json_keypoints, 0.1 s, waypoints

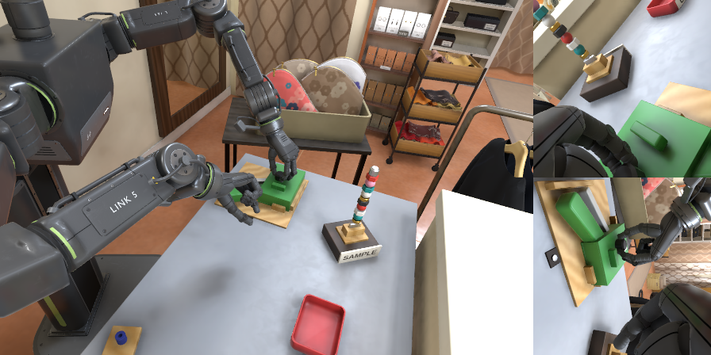R 472 -224 127, 60 -27 -76, 41 91 0, 12, tips 13 22 104, 13 56 105, 5 37 63, -8 34 55, -18 32 50. L 553 -8 56, -1 1 -100, -72 70 2, 17, tips 13 -25 104, 20 -54 105, 5 -55 105, -8 -34 49, -18 -33 44. Base. Camera 439 -676 585, 9 77 -63, 100 -6 8
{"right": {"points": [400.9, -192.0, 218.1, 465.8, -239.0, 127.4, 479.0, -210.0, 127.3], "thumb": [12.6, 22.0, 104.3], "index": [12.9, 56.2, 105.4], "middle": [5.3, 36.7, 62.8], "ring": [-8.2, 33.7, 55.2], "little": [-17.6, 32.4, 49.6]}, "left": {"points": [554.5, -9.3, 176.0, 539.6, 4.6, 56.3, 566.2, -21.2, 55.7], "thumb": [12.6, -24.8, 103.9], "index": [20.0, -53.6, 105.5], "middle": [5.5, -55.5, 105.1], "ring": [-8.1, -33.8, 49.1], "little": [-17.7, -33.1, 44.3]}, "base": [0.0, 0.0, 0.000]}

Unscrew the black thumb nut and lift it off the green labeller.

{"right": {"points": [400.3, -191.2, 218.0, 465.3, -238.3, 127.5, 478.4, -209.5, 127.4], "thumb": [12.5, 22.4, 104.4], "index": [12.7, 56.8, 105.2], "middle": [5.5, 36.7, 62.3], "ring": [-8.7, 33.9, 55.6], "little": [-17.3, 32.5, 49.6]}, "left": {"points": [554.5, -8.3, 176.2, 542.4, -5.8, 56.3, 564.3, -11.5, 56.2], "thumb": [14.5, -42.7, 97.6], "index": [18.3, -44.1, 102.6], "middle": [5.2, -46.6, 101.8], "ring": [-8.2, -33.9, 48.7], "little": [-17.7, -34.1, 43.3]}, "base": [0.3, -0.3, 0.001]}
